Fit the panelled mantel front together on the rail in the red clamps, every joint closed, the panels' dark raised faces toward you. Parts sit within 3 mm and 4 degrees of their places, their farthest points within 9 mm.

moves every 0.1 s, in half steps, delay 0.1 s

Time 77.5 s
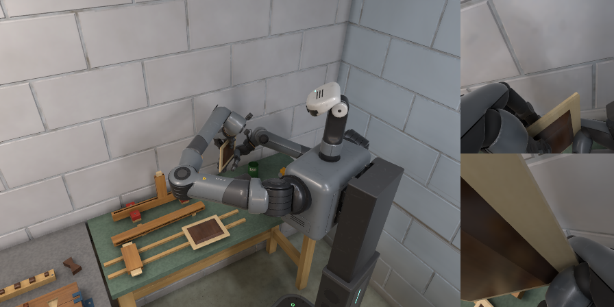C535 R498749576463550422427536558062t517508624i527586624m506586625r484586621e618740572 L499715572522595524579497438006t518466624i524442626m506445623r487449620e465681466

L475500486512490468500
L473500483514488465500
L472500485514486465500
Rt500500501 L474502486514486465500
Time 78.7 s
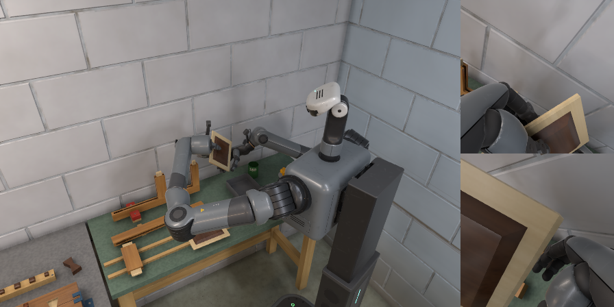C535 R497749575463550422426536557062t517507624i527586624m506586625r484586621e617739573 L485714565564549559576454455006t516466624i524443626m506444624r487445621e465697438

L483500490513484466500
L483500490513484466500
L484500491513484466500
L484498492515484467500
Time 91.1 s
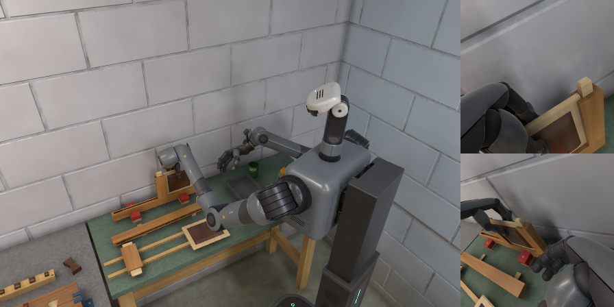C535 R497749575463550422426536558062t517507624i527586624m506586625r484586621e617739573 L440755574521597510543500409006t517466624i524443625m506444624r487445620e493732480

hold
L500504500t502478492i499515494m500504498r500502499
L502500501t499500500i500501500m500501500r500500501
Lt500501500i500499500m500499500r500499500
L502498501t500501500i500499500m500498500r500499500
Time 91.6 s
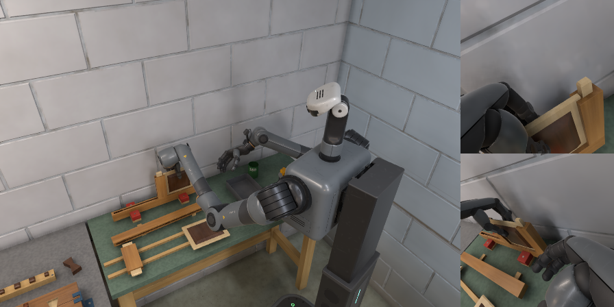C535 R497749575463550422426536557062t517507624i527586624m506586625r484586621e617739573 L440755574521597510543500410009t516468624i524442626m506443624r487444620e493732480

L503484499t500501500i500498500m500498500r500498499
L501466498t500502500i500498500m500497500r500497500
L500452496t501506499i501491499m500492500r499491501
L499448493499498502500t501510499i501488499m500487500r499486501
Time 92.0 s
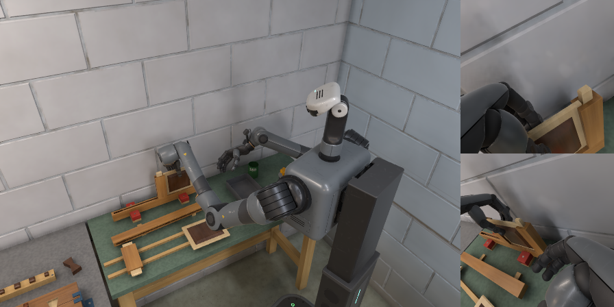C535 R497749575463550422426536557062t517507624i527586624m506586625r484586621e617739573 L440751574521597510543500410014t516470624i525439626m506440624r486441620e493732480

L495444491497492501500t500513499i501485499m500484500r498482501
L491442487497488501500t500515500i501485499m500483500r499487501
L484440477497480503500t500514500i501486500m500485500r499486500
L476444467494470504500i501491500m500492500r499490500
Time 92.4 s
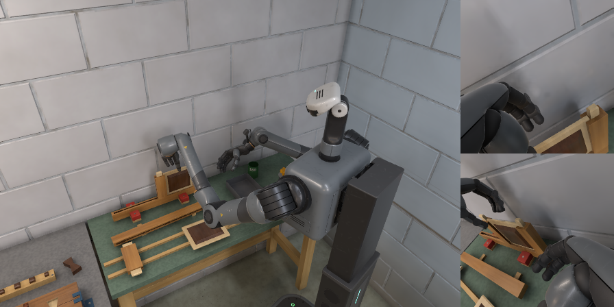C535 R497749575463550422426536557062t517507624i527586624m506586625r484586621e617739573 L439739571519598510549499413049t517486623i526421625m506420625r485422621e491730481

L468458455491464505500t500505500
L466474445491462505500m500499500
L464492439492464503500
L463504437491464500500
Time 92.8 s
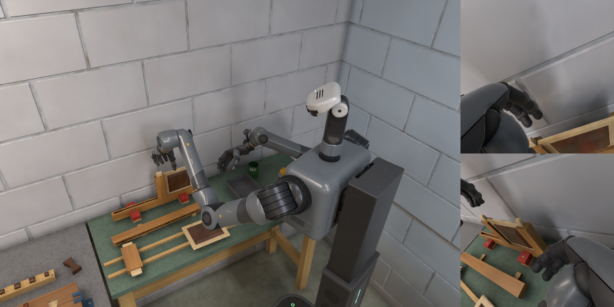C535 R497749575463550422426536557062t517507624i527586624m506586625r484586621e617739573 L432731561514599510570497429062t517493623i527414625m506414624r484414621e489729478

L463514432491464500500
L464522430490464502500
L462530430490464502500
L462536430490464502500
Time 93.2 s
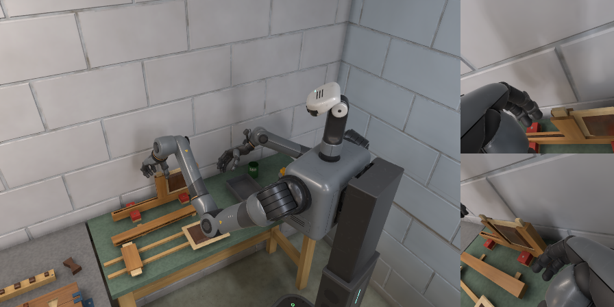C535 R497749575463550422426536557062t517507624i527586624m506586625r484586621e617739573 L424734546511599507587494451062t517493623i527414625m506414624r484414621e489732473

L463542428490464502500
L464546426490464502500
L464550424490464502500
L467552423490464502500
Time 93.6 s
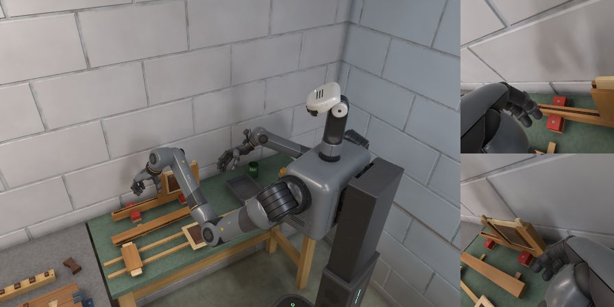C535 R497749575463550422426536557062t517507624i527586624m506586625r484586621e617739573 L415744530509600503597492476062t517493623i527414625m506414624r484414621e490736466

L468554421490464502500
L467556419490464502500
L470558418492464503500
L472560417492464503500
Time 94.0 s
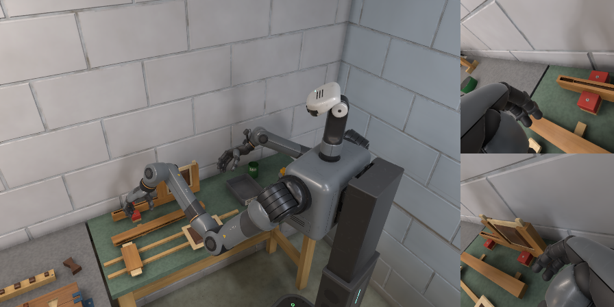C535 R497749575463550422426536557062t517507624i527586624m506586625r484586621e617739573 L408756513507600499600493504062t517493623i527414625m506414624r484414621e492740459

L473560415491464505500
L475558416491464505500
L477556417491466505500
L480550425491470505500
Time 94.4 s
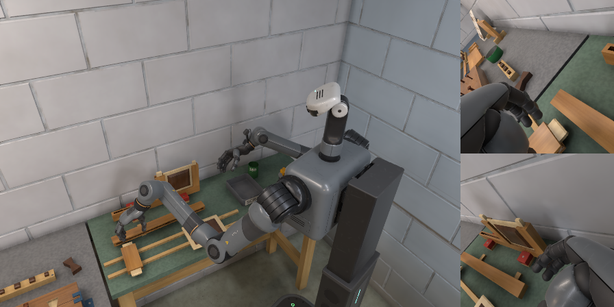C535 R497749575463550422426536558062t517507624i527586624m506586625r484586621e617739573 L402769495505600495595496531062t517493623i527414625m506414624r484414621e494743454

L486540441494476504500
L492526461497484503500
L498512481
hold
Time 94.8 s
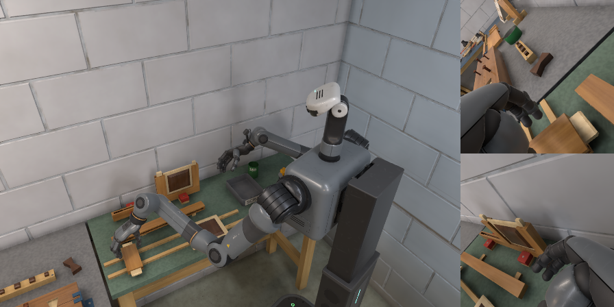C535 R497749575463550422426536558062t517507624i527586624m506586625r484586621e617739573 L399776483504600492589500545062t517493623i527414625m506414624r484414621e495744451

hold
hold
L500500500
hold
hold
L500500500
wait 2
L501500498t500502500i500498500m500498500r500498500
L503500499t500508500i501492500m500492500r499492500
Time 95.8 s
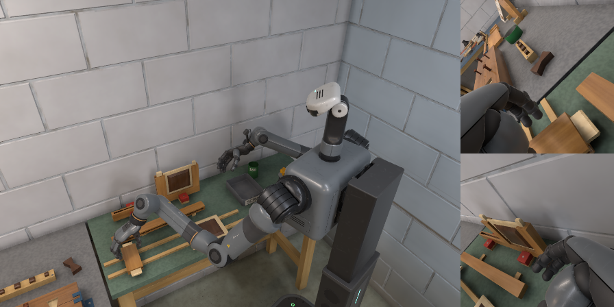C535 R497749575463550422426536557062t517507624i527586624m506586625r484586621e617739573 L399776483504600492589500545062t517493623i527414625m506414624r484414621e495744450

L503500499t500513500i501487500m500487500r499487500
L503500499t500513500i501488500m500487500r499488500
L504500502r499492500
L504502502500502500500i500497500
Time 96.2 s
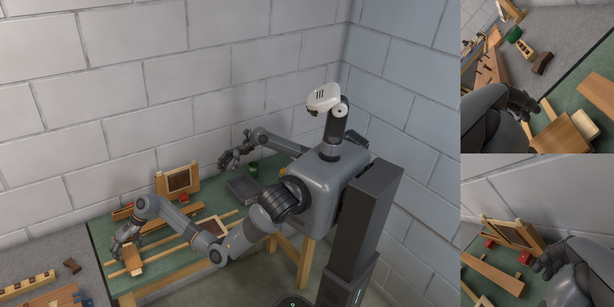C535 R497749575463550422426536557062t517507624i527586624m506586625r484586621e617739573 L400776483504600492589500545088t516506624i528401625m506401625r483401621e496744450

Le498500490
hold
hold
L500498500
